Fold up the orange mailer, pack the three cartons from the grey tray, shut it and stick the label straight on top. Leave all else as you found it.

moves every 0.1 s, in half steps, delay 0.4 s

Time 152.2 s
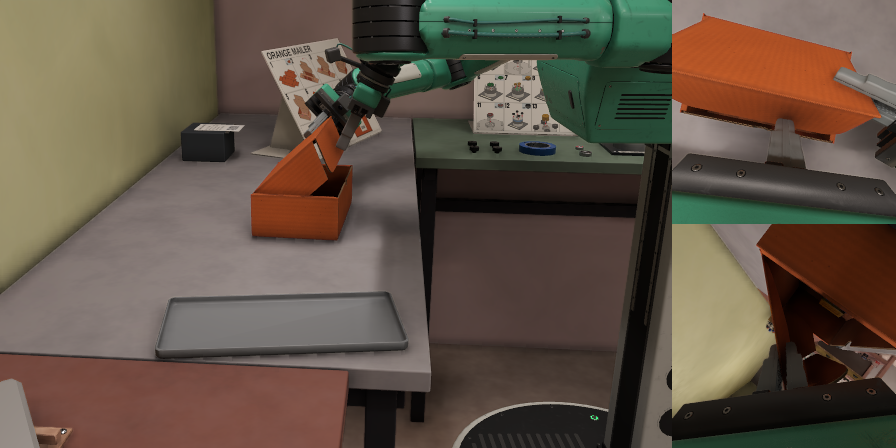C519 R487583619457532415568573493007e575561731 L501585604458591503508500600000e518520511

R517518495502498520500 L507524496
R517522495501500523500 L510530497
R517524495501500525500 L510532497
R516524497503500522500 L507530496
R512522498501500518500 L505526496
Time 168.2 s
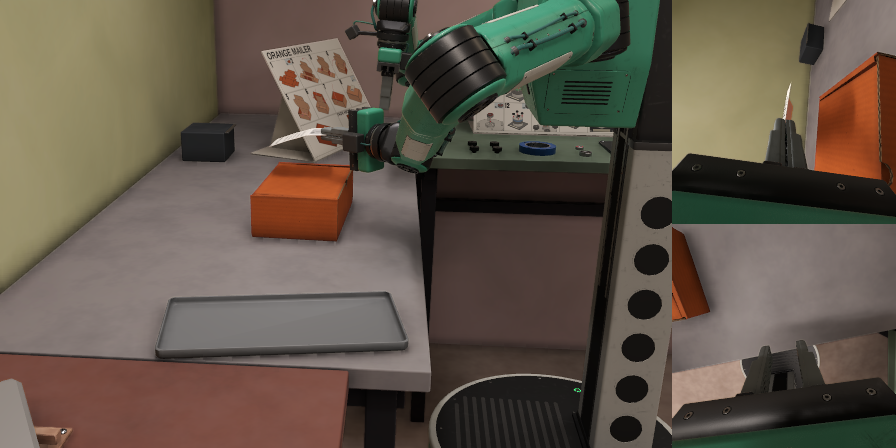C519 R526577668491600501513500599030e552562748 L494579604428505569504600497000e538534485

hold
hold
hold
L502498504
L502498505
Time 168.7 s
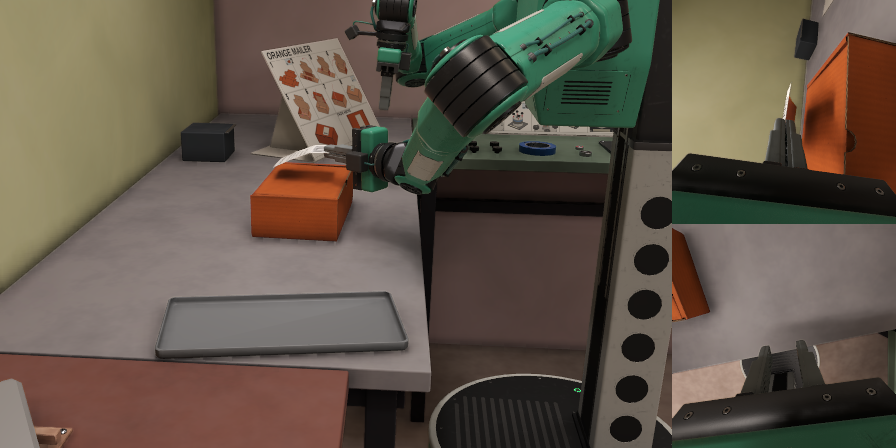C519 R526577668491600501513500599030e551562748 L495585599428504569503600497000e542536482

hold
hold
hold
R482498488e485484496 L502504499
R456500476e469464490 L503510497501500502500
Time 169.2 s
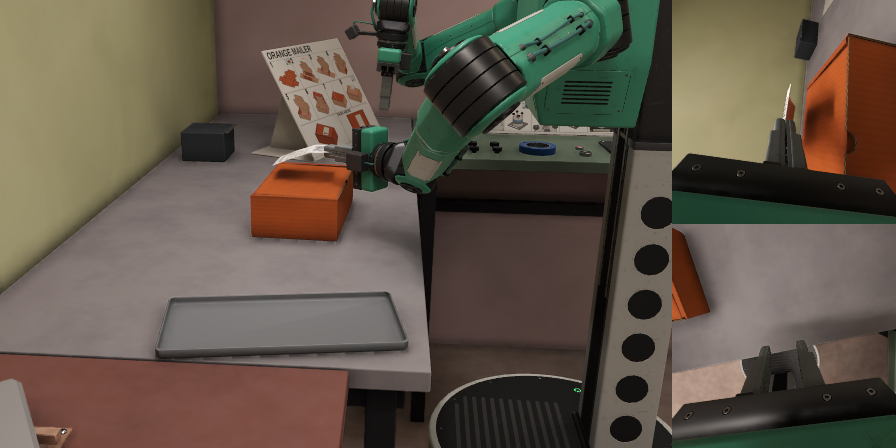C519 R526577668491600501513500599030e551562748 L495585600428504569503600497000e541537482

R433500462e455442483 L502518495
R420500453500498500500e446428472 L504524494
R416500445e442420463 L504526494
R417504441497500499500e444420459 L506524493
R419504438497500499500e449448444 L505518496
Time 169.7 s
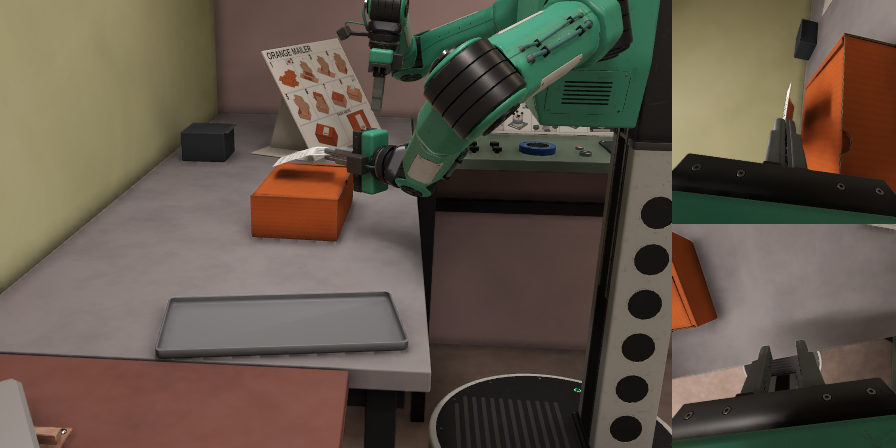C519 R520577665491600502513500599030e548558747 L495587600428503569502600498000e541537482

R422506434499500498500 L503512497e504512500
R428510427 L502506499
R434512422497500499500
R443514416497498497500
R452516412498498496500
